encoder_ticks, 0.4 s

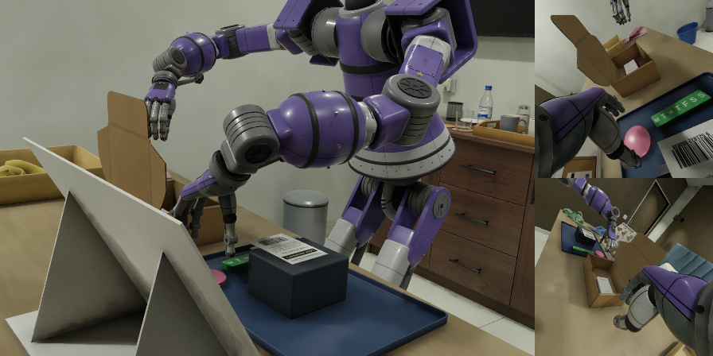R joints 57 83 -49 113 111 -35 -42, 446 -262 167, 15 19 -97, 60 77 24, 30, tips 15 25 124, 21 69 125, 4 69 126, -12 70 122. L joints 82 36 -56 54 97 -75 -74, 583 219 78, -1 0 -100, -18 98 0, 84, tips 15 2 124, 21 -96 125, 4 -96 125, -12 -97 122. Torso joints 459. Base. Camera 1024 987 417, -57 -79 -25, -82 57 4
2699,2992,1494,3334,3316,1646,1565,30,15,25,124,21,69,125,4,69,126,-12,70,122,2978,2454,1416,2660,3150,1197,1208,84,15,2,124,21,-96,125,4,-96,125,-12,-97,122,459,0,0,2048

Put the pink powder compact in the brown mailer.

2699,2992,1494,3335,3316,1646,1565,30,15,24,124,21,69,125,4,69,126,-13,70,122,2943,2393,1426,2534,3140,1232,1096,84,15,3,124,21,-96,125,4,-97,125,-12,-98,122,459,0,0,2048
